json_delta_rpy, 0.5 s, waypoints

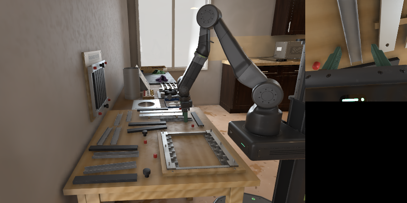R 371 -287 21, -8 -14 -99, -5 -99 15, 66. Base. Camera 591 824 464, -2 -96 -29, -100 3 -3

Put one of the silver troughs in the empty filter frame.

{"arm": {"position": {"x": -0.5, "y": 0.4, "z": -5.8}, "rotation": {"roll": 7.6, "pitch": -4.3, "yaw": 1.6}}, "base": {"forward": 0.0, "left": 0.1, "turn_left": 0.0}}
